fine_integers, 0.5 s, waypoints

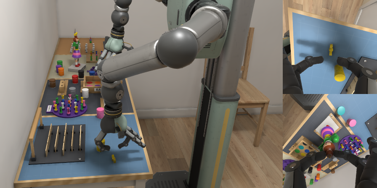R 383 -99 203, 14 -3 -99, 62 78 6, 15, tips 0 -18 129, 23 90 138, 0 15 131, -23 93 137. L 403 322 52, -4 -1 -100, 99 15 -4, 28, tips 0 24 129, 23 -103 129, 0 -21 130, -23 -102 129. Base. Camera 479 1218 723, -16 -88 -44, -99 16 5
38294,-9935,20327,10003,28295,211,1478,0,-1751,12860,2303,8951,13832,0,1497,13121,-2303,9339,13668,40349,32212,5249,-20354,-23638,453,2805,0,2446,12904,2303,-10260,12923,0,-2128,13037,-2303,-10236,12928,0,0,0

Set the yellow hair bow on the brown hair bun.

38246,-10392,22671,9693,28415,215,2454,0,-2157,12855,2303,9828,13266,0,2017,13124,-2303,9943,13165,40445,32207,4881,-20455,-23552,475,1878,0,2152,12775,2303,-10266,12944,0,-1592,12935,-2303,-10139,12975,3,5,5
